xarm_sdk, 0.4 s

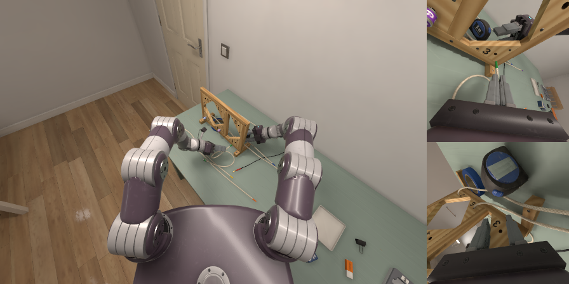R 588 -189 86, 25 78 -57, -48 -41 -77, 36. L 502 -58 91, 12 -91 -39, -70 -36 62, 4. Base. Head 0 54. Camera 17 -1 825, 59 0 -81, 0 -100 0
right.set_servo_cartesian([588.0, -188.6, 86.5, -126.4, 16.0, -29.1])
right.set_gripper_position(323)
left.set_servo_cartesian([501.7, -58.1, 91.0, 122.4, -42.8, -15.7])
left.set_gripper_position(36)
base.move(0.0, 0.0, 0.0)
head.move(0.0, 54.0)

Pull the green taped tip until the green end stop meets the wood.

right.set_servo_cartesian([588.3, -188.6, 86.8, -126.3, 16.0, -29.2])
left.set_servo_cartesian([502.5, -58.0, 91.9, 122.4, -42.9, -15.6])
left.set_gripper_position(0)
base.move(0.1, -0.1, 0.0)
